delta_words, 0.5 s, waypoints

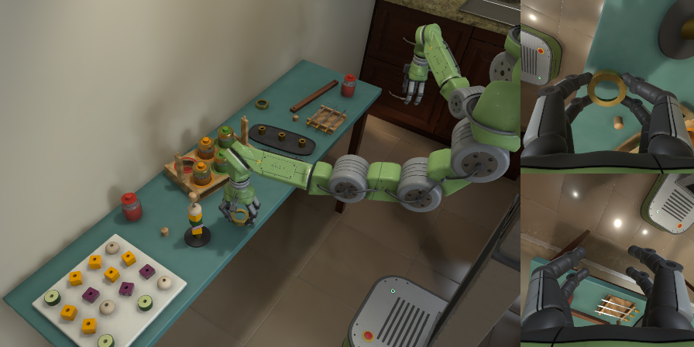R 618 992 1455, 1 100 0, -13 0 -99, 60, tips 18 -38 147, 18 38 147, -18 38 147, -18 -38 146. L -36 1086 907, 0 100 0, -97 0 24, 38, tips 20 26 145, 18 -28 146, -18 -28 145, -18 27 145. Base. Camera 1131, 2 70 71, 100 -3 0

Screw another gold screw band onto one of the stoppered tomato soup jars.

R right 0 tipaway 0 open 1t500499500i500501500m500500500r500500500 L left 7 up 121 near 47 ccw 54 close 14t499468485i500546475m500545476r500455476 B500500500
